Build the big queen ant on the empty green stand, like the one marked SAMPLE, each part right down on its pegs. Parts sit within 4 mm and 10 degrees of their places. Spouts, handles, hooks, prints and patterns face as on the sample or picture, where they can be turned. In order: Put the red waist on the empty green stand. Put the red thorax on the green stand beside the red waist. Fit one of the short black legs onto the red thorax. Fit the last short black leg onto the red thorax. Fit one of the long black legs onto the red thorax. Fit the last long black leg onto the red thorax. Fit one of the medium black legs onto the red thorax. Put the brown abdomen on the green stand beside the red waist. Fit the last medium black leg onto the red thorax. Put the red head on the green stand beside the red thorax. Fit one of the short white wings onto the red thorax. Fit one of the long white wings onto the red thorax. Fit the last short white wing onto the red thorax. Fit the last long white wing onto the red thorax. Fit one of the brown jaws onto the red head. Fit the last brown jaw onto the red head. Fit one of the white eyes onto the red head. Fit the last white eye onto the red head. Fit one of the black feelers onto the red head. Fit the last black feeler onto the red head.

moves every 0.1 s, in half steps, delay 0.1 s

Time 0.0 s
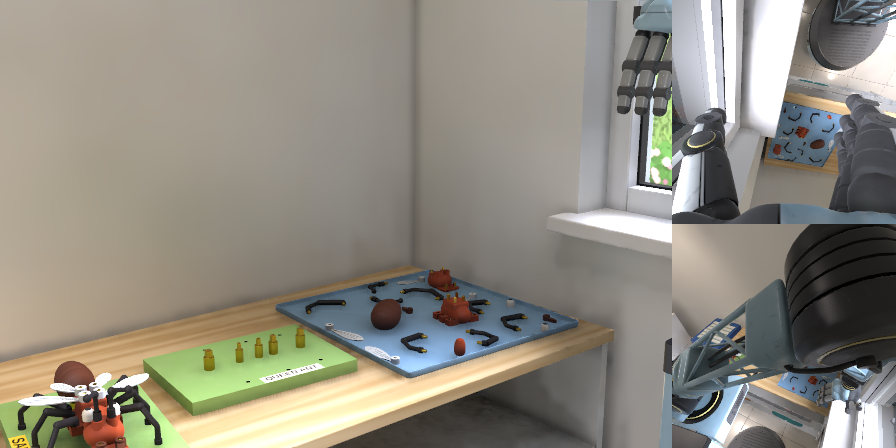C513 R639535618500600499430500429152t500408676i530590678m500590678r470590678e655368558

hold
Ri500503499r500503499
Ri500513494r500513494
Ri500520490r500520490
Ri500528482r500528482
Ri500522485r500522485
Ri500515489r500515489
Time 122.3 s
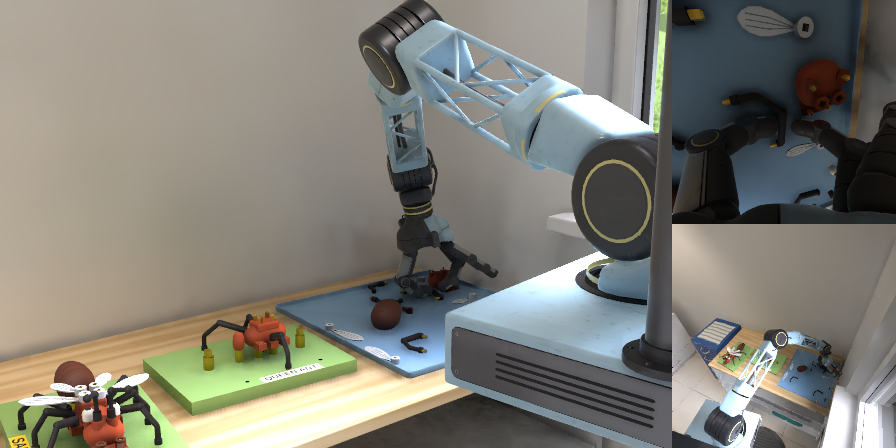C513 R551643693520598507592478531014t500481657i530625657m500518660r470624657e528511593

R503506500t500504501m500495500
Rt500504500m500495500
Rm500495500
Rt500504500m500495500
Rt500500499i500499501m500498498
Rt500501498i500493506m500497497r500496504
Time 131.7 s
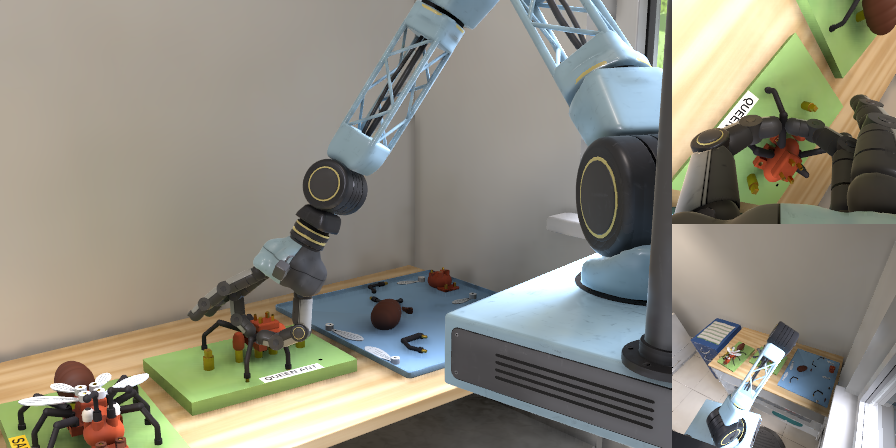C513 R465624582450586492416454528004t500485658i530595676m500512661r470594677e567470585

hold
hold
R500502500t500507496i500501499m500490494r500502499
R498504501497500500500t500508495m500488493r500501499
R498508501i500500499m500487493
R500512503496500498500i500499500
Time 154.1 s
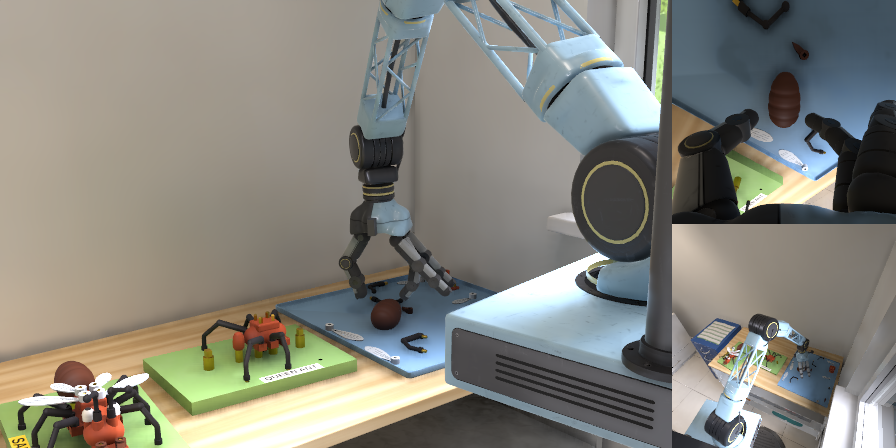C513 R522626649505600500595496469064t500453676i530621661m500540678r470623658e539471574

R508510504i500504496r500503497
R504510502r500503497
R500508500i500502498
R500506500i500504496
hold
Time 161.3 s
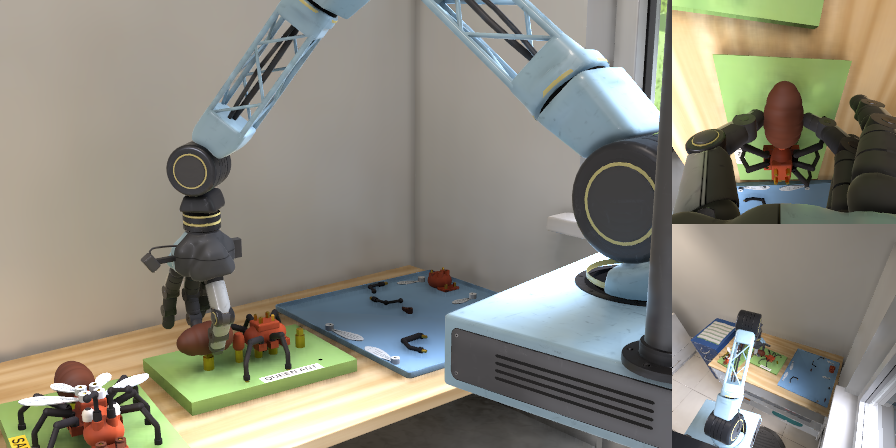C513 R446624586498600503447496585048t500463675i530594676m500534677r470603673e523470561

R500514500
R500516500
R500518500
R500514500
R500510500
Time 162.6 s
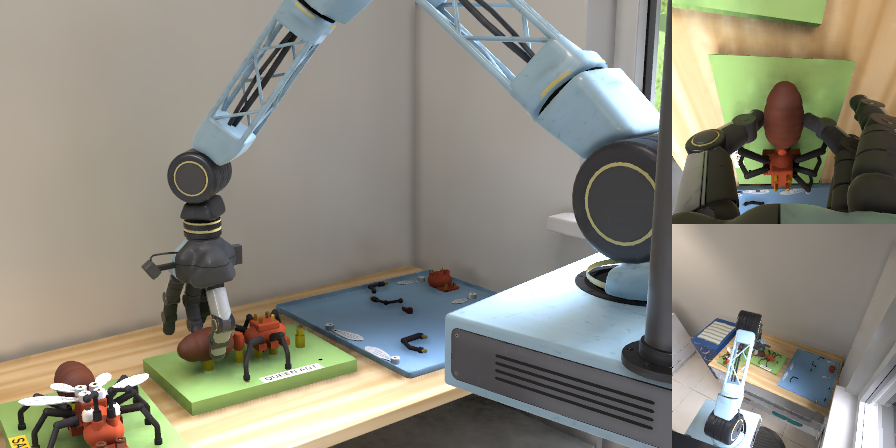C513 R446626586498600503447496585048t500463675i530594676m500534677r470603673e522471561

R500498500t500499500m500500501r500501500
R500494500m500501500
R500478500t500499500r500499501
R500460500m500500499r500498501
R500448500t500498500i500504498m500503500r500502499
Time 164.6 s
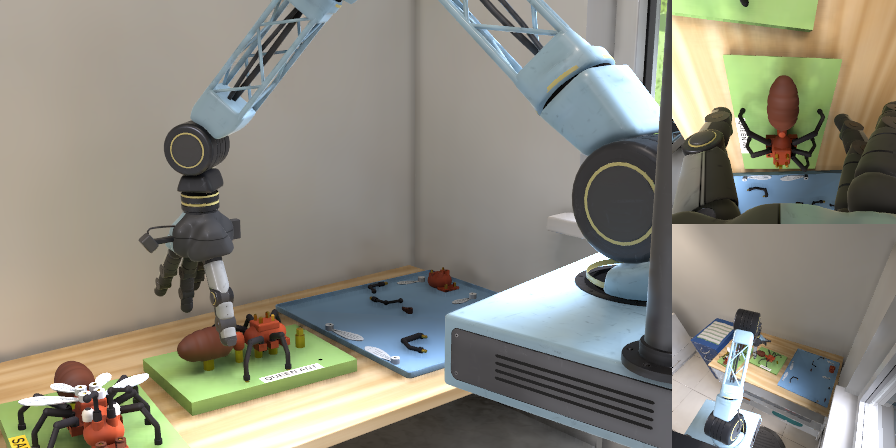C513 R446616586499600503448497585151t500413678i530625657m500586679r470624657e526466559

Rt500495498
R500498500t500499499m500499500
R500490500t500504500m500495500
R501480502t500508500m500491500
R505472504t500510500m500490500
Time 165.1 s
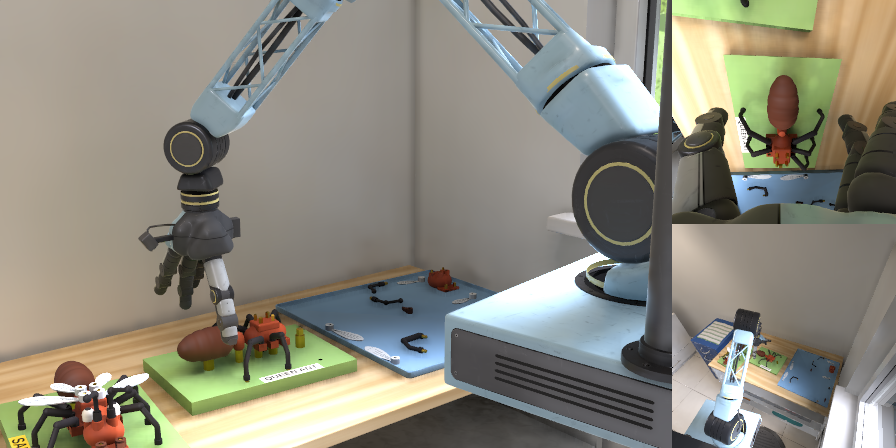C513 R446615586499600503448497585152t500411676i530625657m500587679r470625657e526465559

R511472504t500510499m500490499
R522478509500498500500t500509499m500490499
R532484516t500507500m500489500
R544494522500498500500t500506500m500489500
R552502526501498502500t500506500m500489500
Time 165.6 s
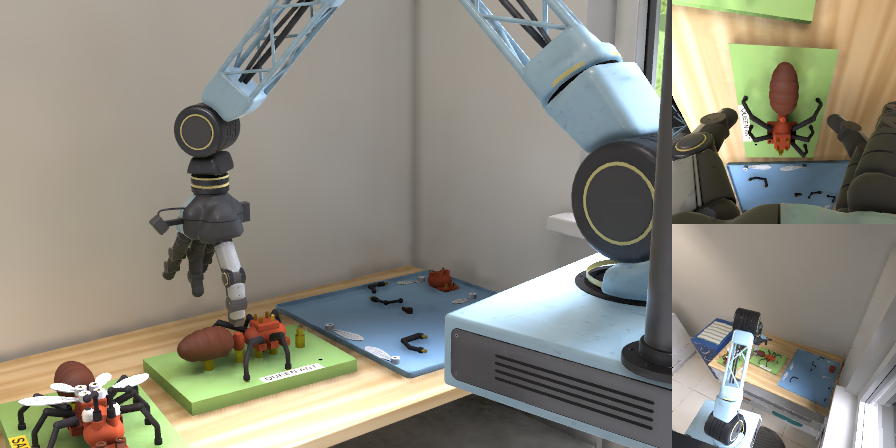C513 R451609589498600503447496585122t500424676i530625657m500570678r470625656e531461557

R556510525t500507500m500489500e535490516
R558512527500498500500t500508499m500489500
R559516528500496500500t500508499m500488500
R556518528t500508500m500488500
R558518527t500509500m500488495
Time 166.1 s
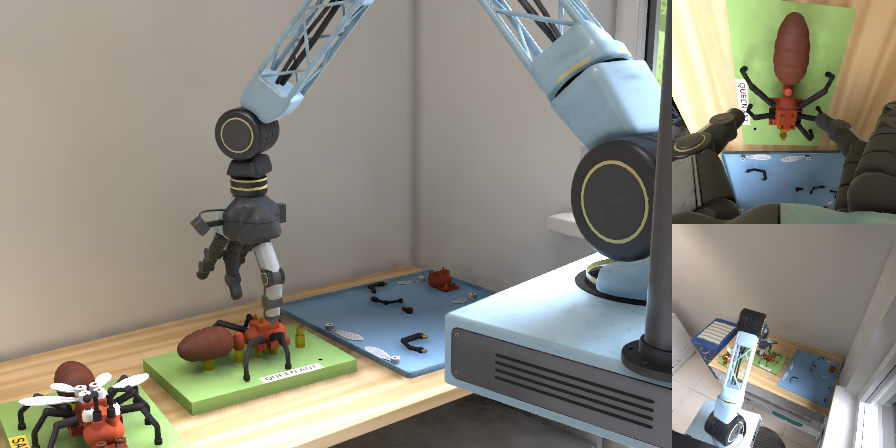C513 R465612595497600504445495583095t500435676i530625657m500553678r470625656e539459561

R558518527501498502500t500509500m500488489
R558518527t500510500m500489485
R558516527500498500500t500510500m500490487
R556516528500498500500t500509499m500490492
R556518528502496499500t500510494m500490497
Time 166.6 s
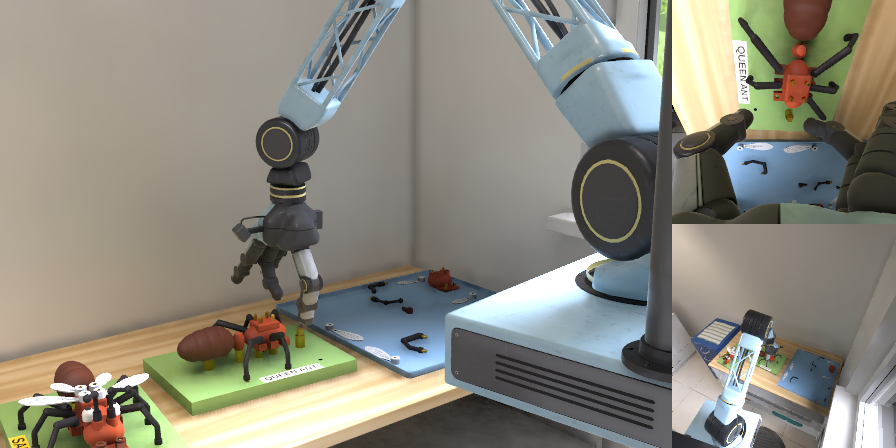C513 R480616602496600504443494582064t500447676i530625657m500534662r470625656e546458564

R558518527t500511489m500490499
R556518525501498502500t500511485m500490500
R558518527501498502500t500511487m500495500e537504522
R559518528t500510492m500495500e537506522
R556518528500498500500t500508496e532506519
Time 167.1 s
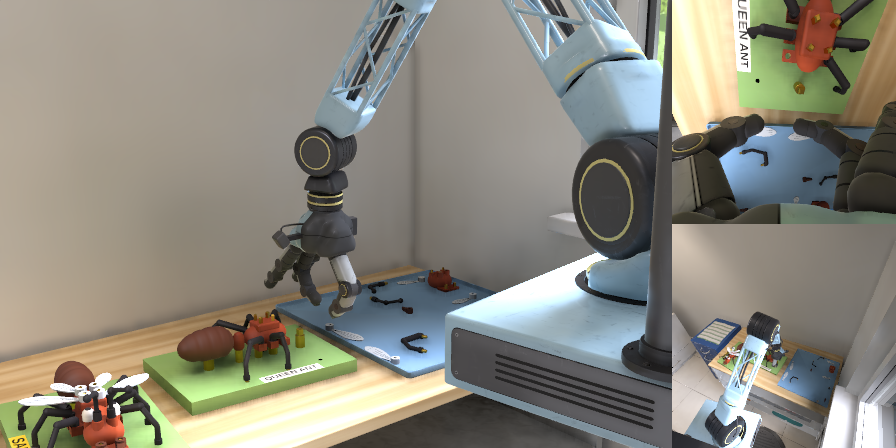C513 R494621609496600506441493581034t500464660i530625657m500522660r470625656e554458569

R555518526500496500500t500506499e530504517
R558516527t500505500
R559516528501498502500t500506501
R556518528501498502500t500505500
R558518527t500505500
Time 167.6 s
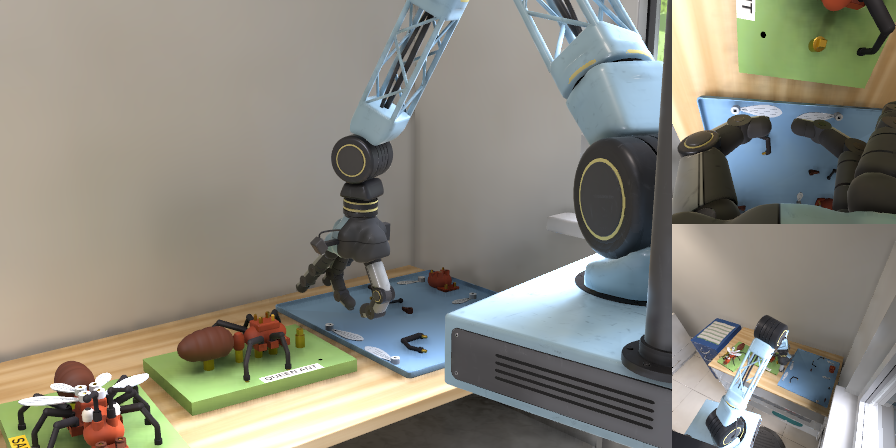C513 R509626616495600506439492579023t500473658i530625657m500519660r470625656e563460573

R555518526502498499500t500500499
R554518525503498500500t500503498i500499501m500494497r500498502
R547516522t500501500i500500499m500500499r500500501
R542514519500498500500t500501500m500499499
R535514516500498500500t500504499i500498502m500495498r500496504
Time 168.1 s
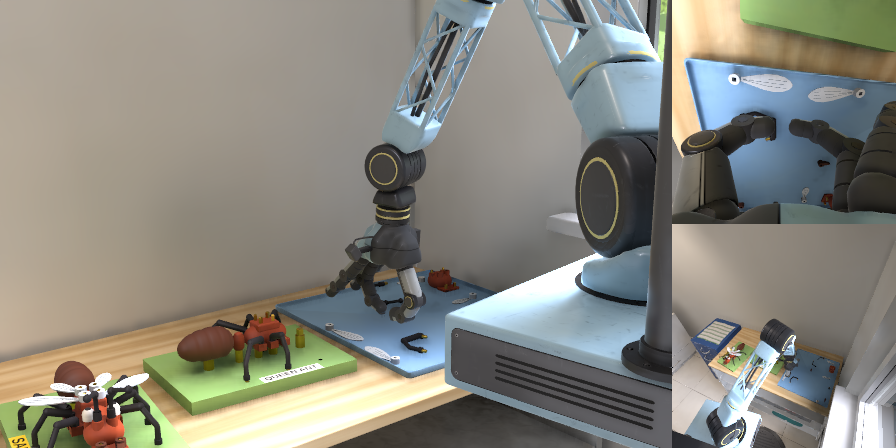C513 R522630622494600507438491578017t500477657i530623659m500517659r470625657e570462577

R528512514t500502500i500505496m500502501r500499500
R523510510t500502501i500505496r500502498
R520510510500498500500
R516510508
R512510506r500504496
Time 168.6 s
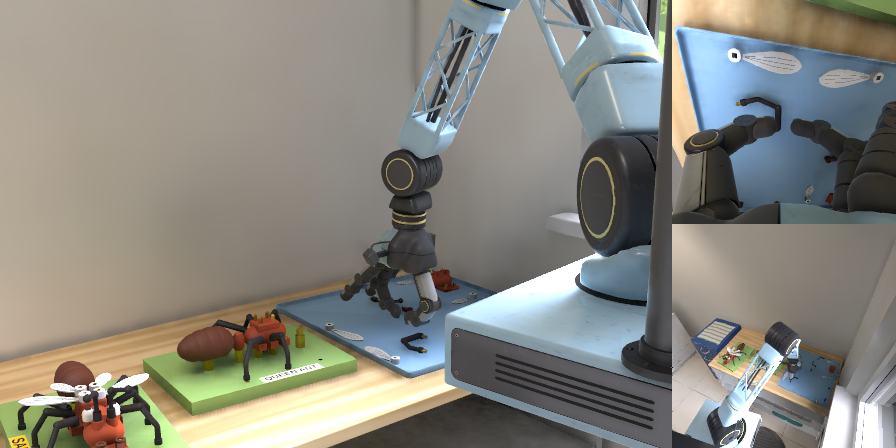C513 R529633625494600506437491577017t500479658i530625657m500519660r470622660e574464580

R508508504
R507508502
R505508504r500504496
R503508500
R500506500
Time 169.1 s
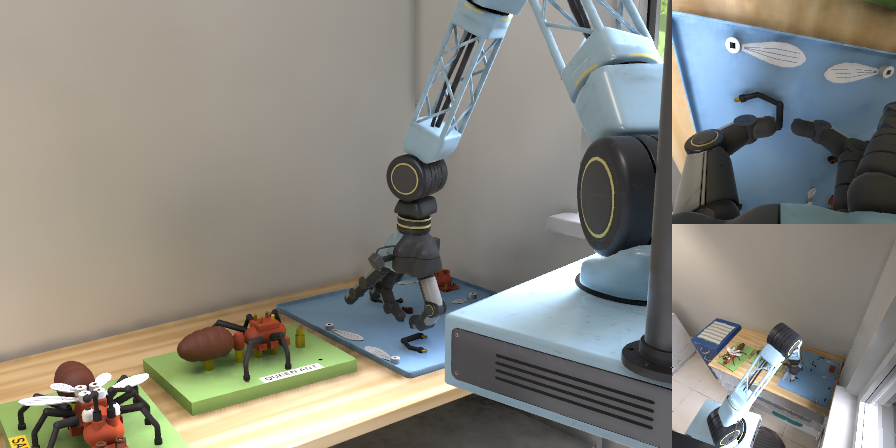C513 R531635626494600506437491577017t500479658i530625657m500519660r470622660e575465582

R502506499
hold
hold
hold
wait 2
R499514498
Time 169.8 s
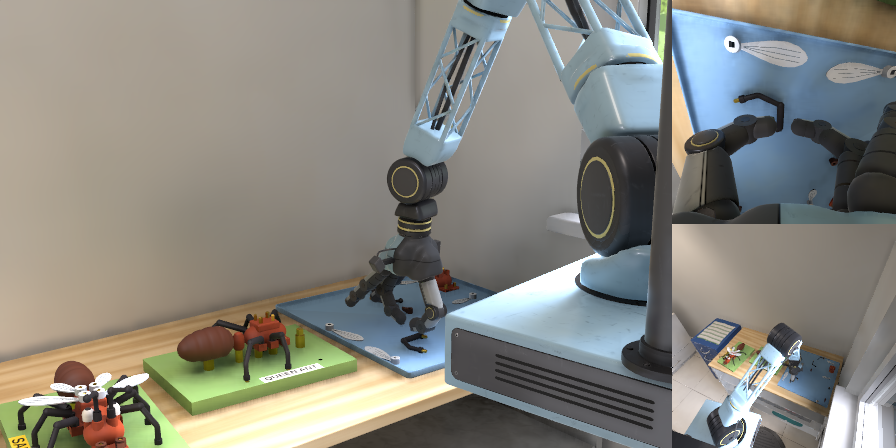C513 R531636626494600507437491577017t500479658i530625657m500519660r470622660e575466583

R499528498503500500500
R499536498
R499532498
R500518500500500500500
hold
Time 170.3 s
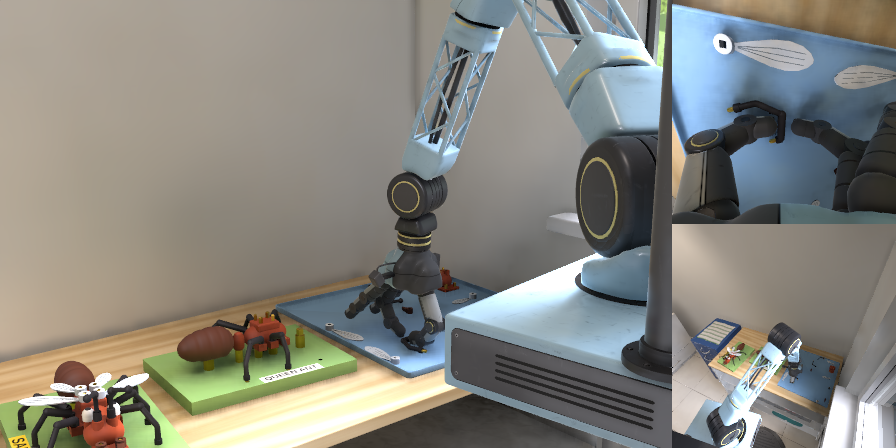C513 R531643626494600508437490577017t500479658i530625657m500519660r470622660e571470585

Rt500501500m500499500r500503497
Rt500504500m500496500
R500502500
Rt500504500m500496500
Rt500503500m500495500
Rt500503501
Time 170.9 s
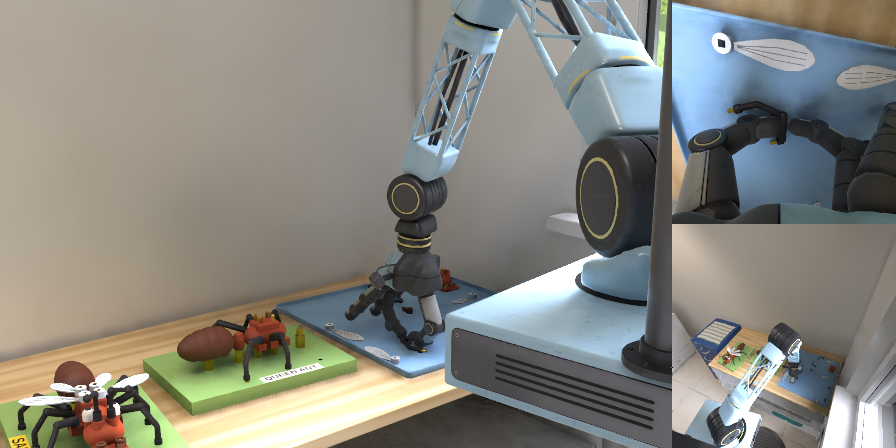C513 R531643626494600507437490577009t500483657i530625657m500515660r470621661e570470585

Rt500503501m500495501
Rt500499500i500499500m500499499
Rt500500499i500497503m500496498r500502498
Rt500501498i500493506m500496496r500499501
Rt500503499i500493506m500495498r500497502
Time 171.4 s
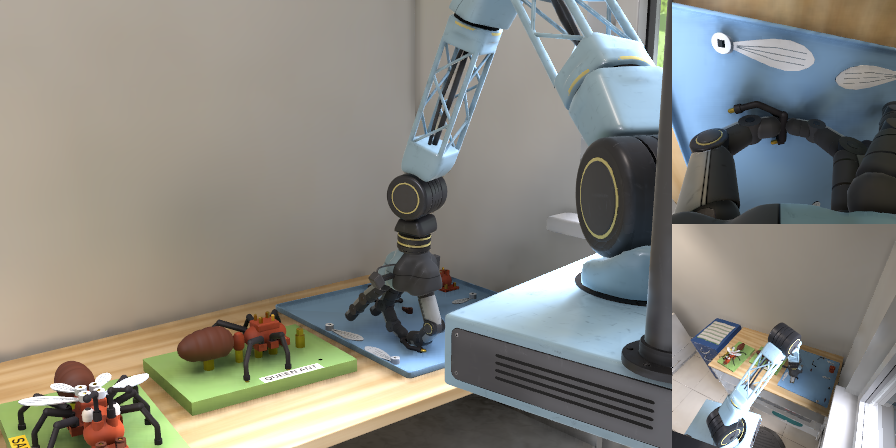C513 R531643626494600507437490577005t500484657i530624658m500512660r470620661e570470585

Ri500492506r500497502
Ri500493505r500497502
Ri500493505r500494504
Ri500493505r500493505
R500498500e511500502
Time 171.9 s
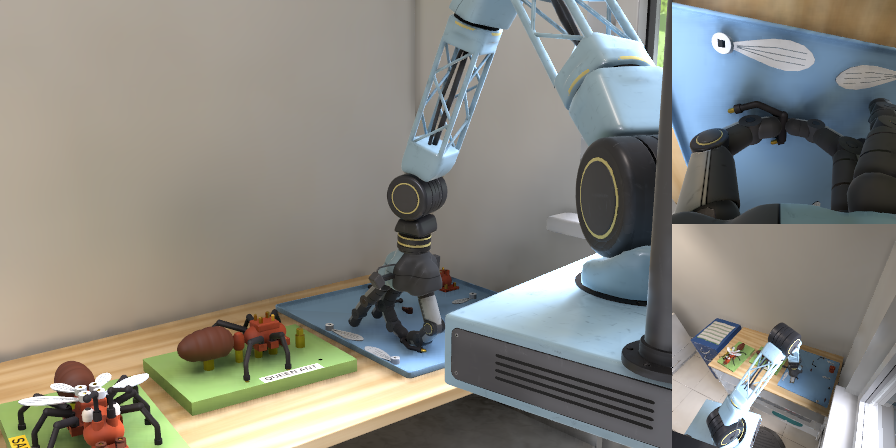C513 R531643626494600507437490577004t500485657i530612667m500512660r470614666e570470585

R500476500i500496502r500495503e520486493
R500454500500502500500
R494446499503510498500t500503498i500498501m500495497r500497502
R489458496504518492500t500504498i500497502m500494497r500496502
R481472494506530488500i500494504m500493497r500494503e437476459
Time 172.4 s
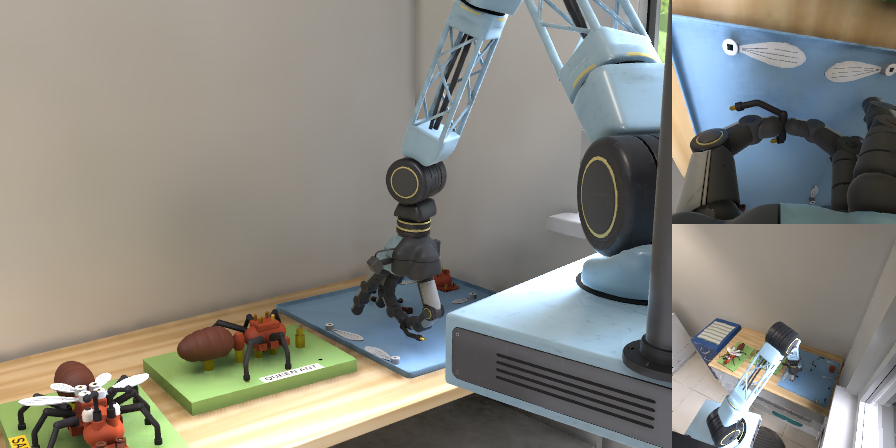C513 R530635626495599509440490579004t500485658i530607670m500511660r470607670e573465582

R477482490509540486500t500505498i500492504r500493504e428486464
R477488490512546486500r500493504e424492465
R477490490514546485500i500495503r500494503e423496467
R477492490515546484500i500496502r500495502e430502473
R477494490518544484500e438506477
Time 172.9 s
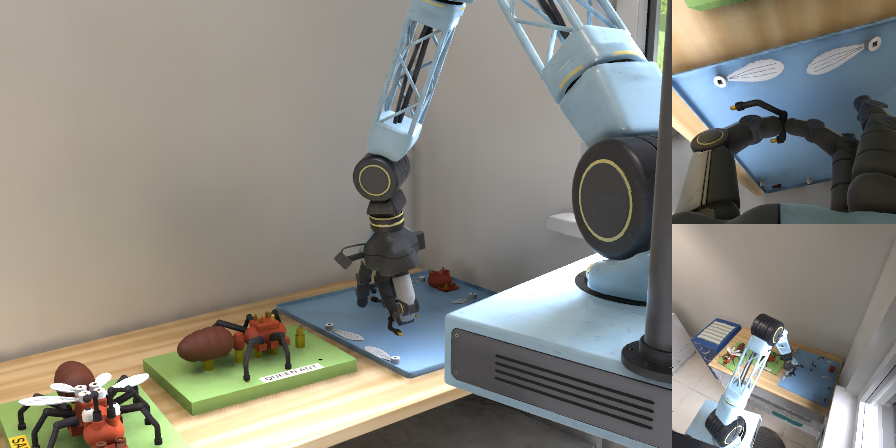C513 R525631624512598516471488595003t500485658i530598675m500511660r470597675e556461573

R474496489520544487500e442510479
R474494489522546489500e431510471
R476492488523548488500e417512462
R473494488526548488500e410516457
R472494486532548489500e408522454
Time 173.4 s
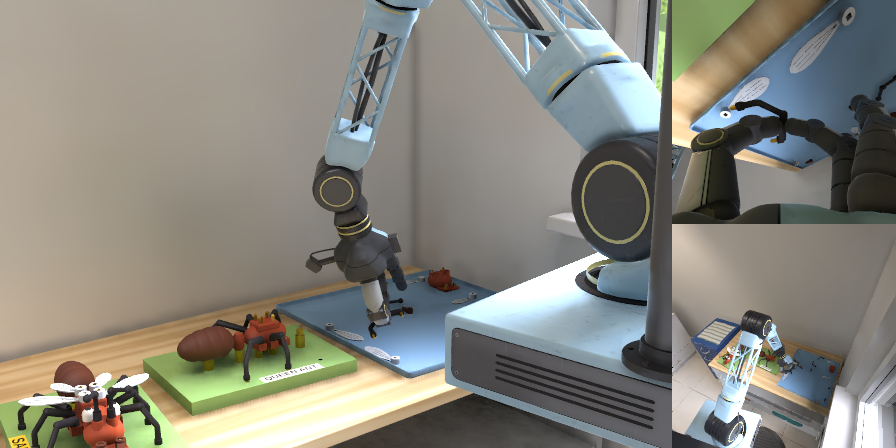C513 R520629621531592524509472596003t500485658i530595676m500511660r470595676e539463566

R473494488534548489500
R473496488533544490500
R474498489531540492500
R481502492525530494500
R487504492521522494500
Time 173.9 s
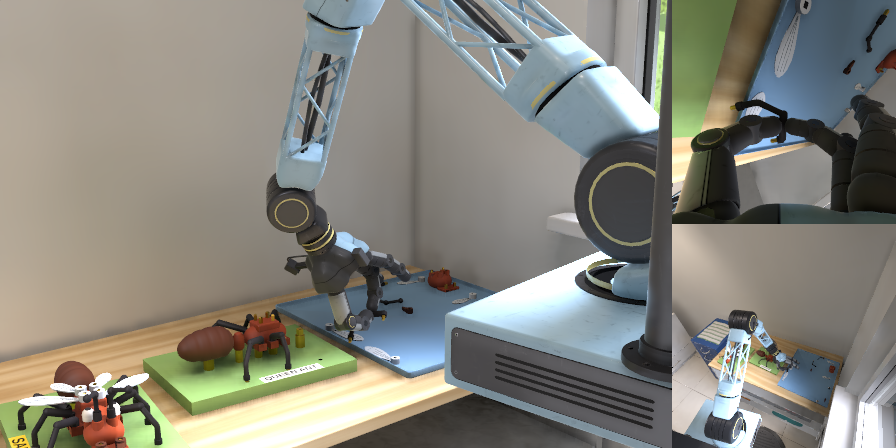C513 R514628618549581532540446574003t500485658i530595676m500511660r470595676e518469555

R492508496515514496500
R493510498510510497500
R498512497
R500512500
hold
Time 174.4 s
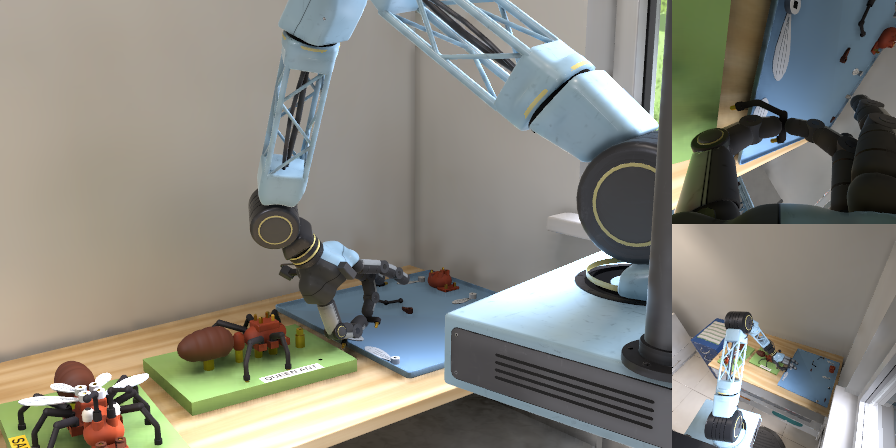C513 R512630617554577535546439564003t500485658i530595676m500511660r470595676e509475552

R500502500
hold
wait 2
R493498490497504512500
R486496481491508524500
R485488476485514536500
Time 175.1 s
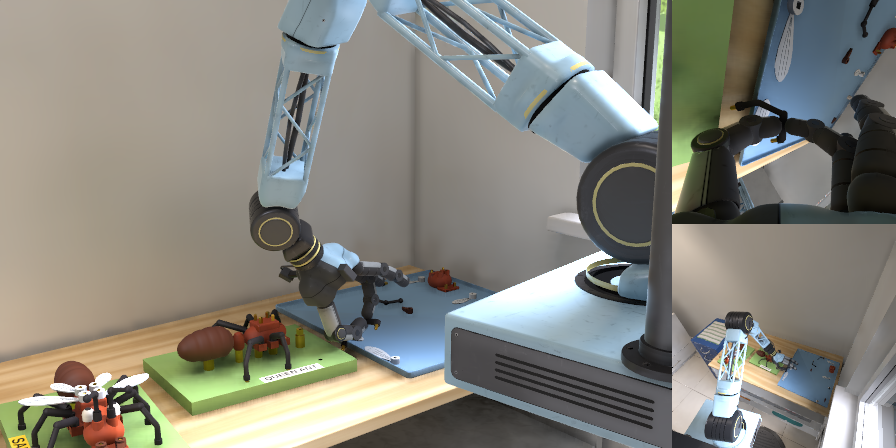C513 R511631617553578534548440564003t500485658i530595676m500511660r470595676e510475552

R489484476482516543500e598440534
R489480476480518547500e608442534
R490482473478518547500e599450529
R485488476478516544500e585464527
R484492482479514538500e574476529
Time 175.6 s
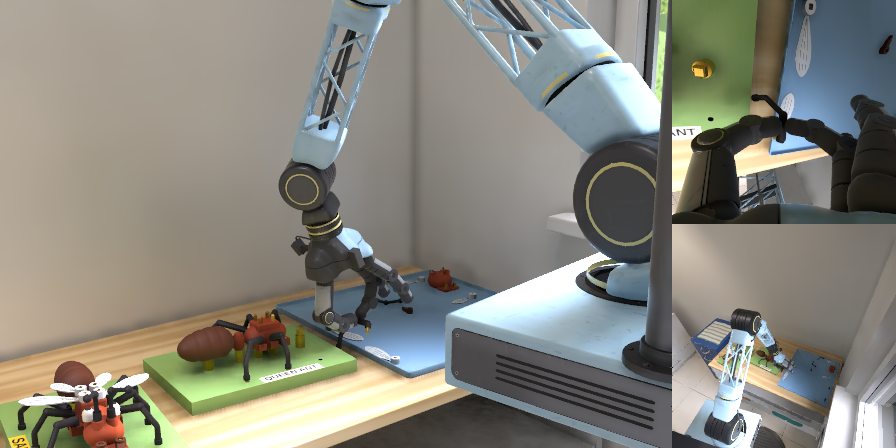C513 R507628610525596516573471562003t500485658i530595676m500511660r470595676e531461557

R492496489485508524500e551488522
hold
hold
R500500500498500501500
hold
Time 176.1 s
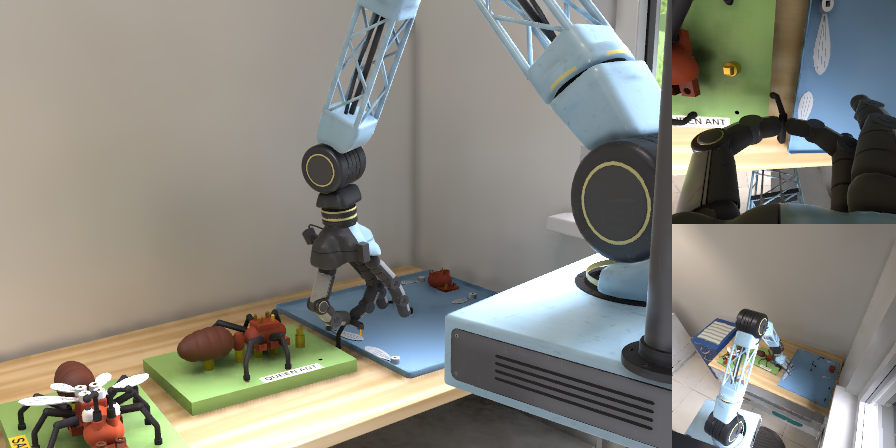C513 R505627607508599506580490559003t500485658i530595676m500511660r470595676e540458561

hold
R509484506
R516466511500496500500
R510458507497478500500
R496464498490456497500
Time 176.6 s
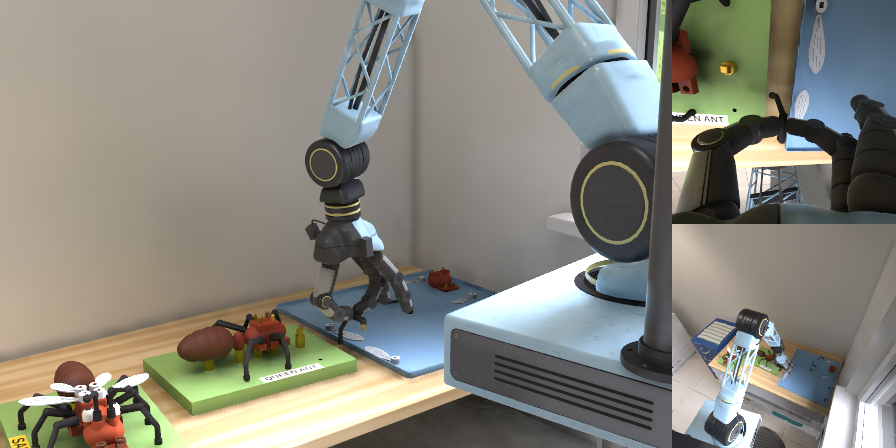C513 R507624609508600506580491560003t500485658i530595676m500511660r470595676e543456560

R485474494485436496500
R481478492482422499500
R482482489480416500500e550512543
R481484492480416500500e549518546
R481486492480416503500
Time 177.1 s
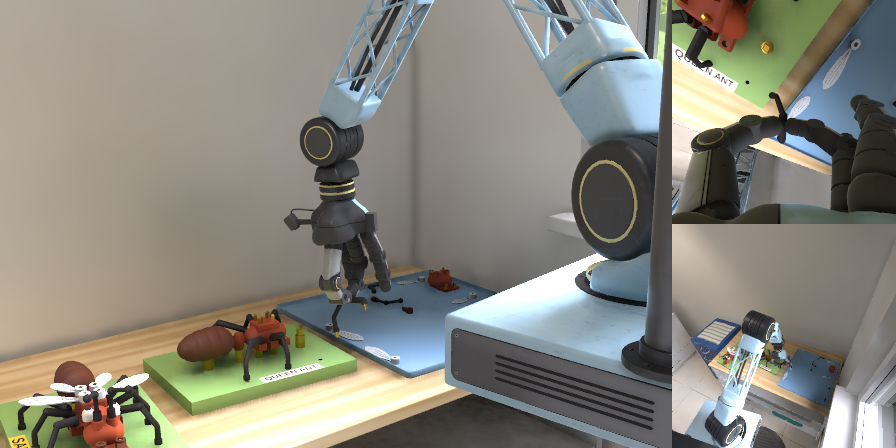C513 R503616607508600498534499594003t500485658i530595676m500511660r470595676e554456565

R482486489479416506500
R482486489479416508500
R482486489479416508500t500505496i500499500m500494497r500499501
R481486492478416511500e539534548
R480486490478416511500e540538550
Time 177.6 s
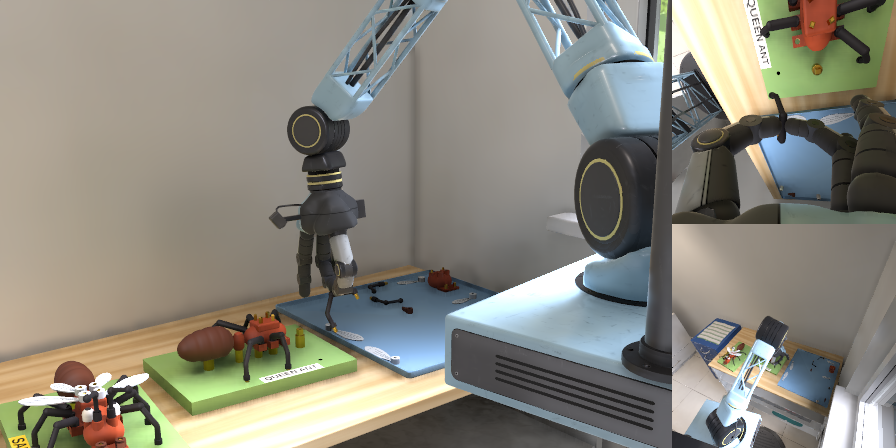C513 R499613604509599487461515591003t500485658i530595676m500511660r470595676e564461575

R481486492478418514500e539542548
R480488490478418517500e534544545
R482486489479418518500e534546545
R483486490479418518500
R481488492478418521500
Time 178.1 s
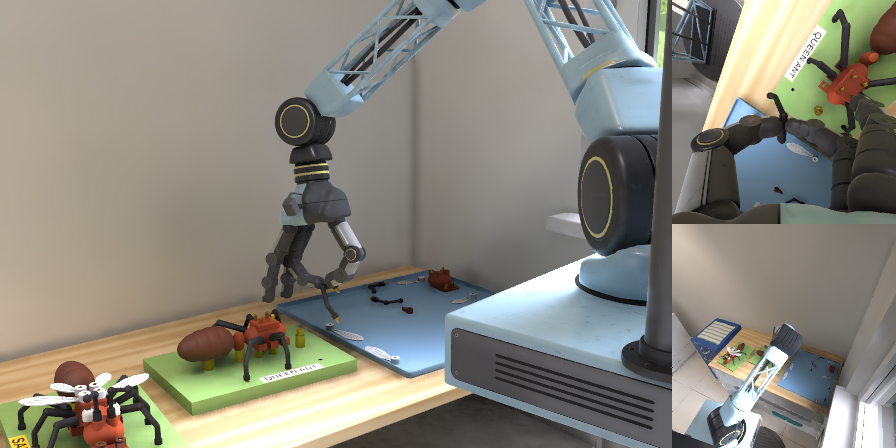C513 R494609601510597476408518536003t500485658i530594676m500512660r470594677e574471587

R480488490478418524500
R482486489476420525500e527560542
R482486489478420527500e524564542
R481488492479422528500e521566542
R480488490477422530500e516566538
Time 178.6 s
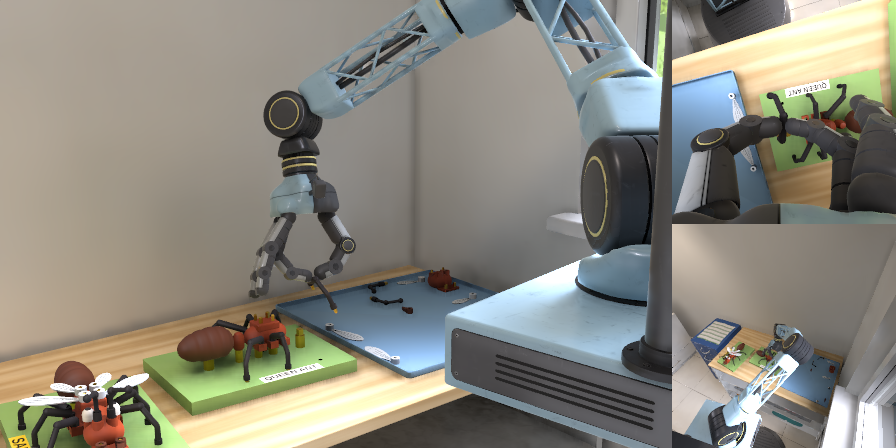C513 R489605598510593466407497463003t500485658i530594676m500512660r470594677e581485597

R482494489477422532500e510572537
R482506489477424532500e508578537
R484530492480434530500e499584536
R485554494484446525500e494586532
R491568494490466517500e494574525
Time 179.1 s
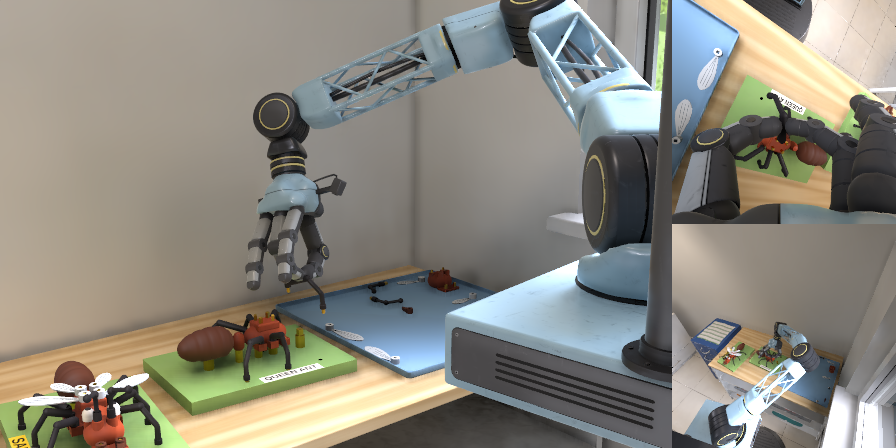C513 R484605596511589456454465418003t500485658i530594676m500512660r470594677e584504607

R495564496496484508500
R499550498
R500538500
R501526502
R500516500
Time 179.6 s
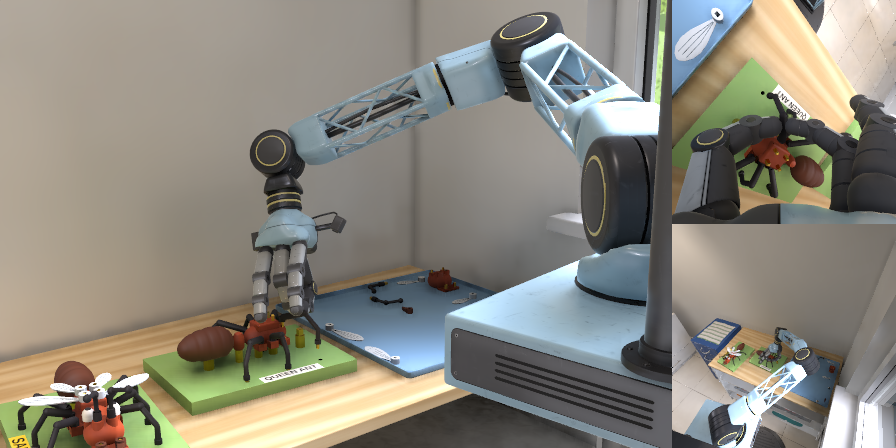C513 R483620595512588454471458414003t500485658i530594676m500512660r470594677e581517611

R500508500
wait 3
R500500500
hold
hold
R501502502
R504504505500498497500
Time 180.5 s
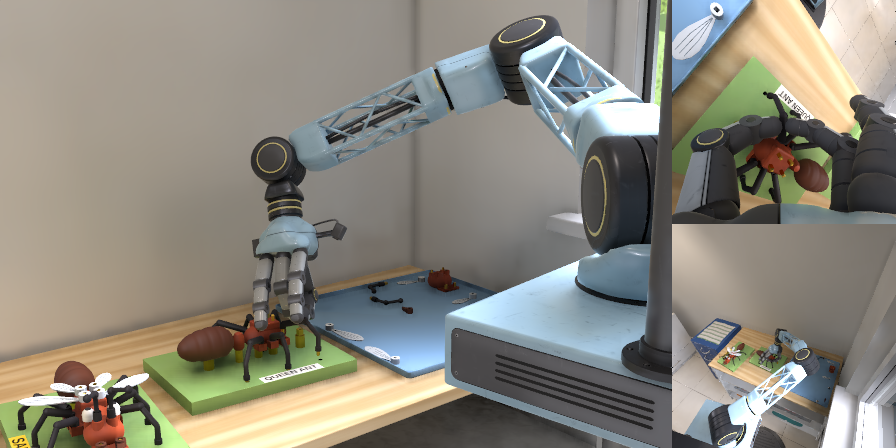C513 R483622595512588454471459414003t500485658i530594676m500512660r470594677e581518611

R504508505
R501510502
R500510500
R499508498
R499506498
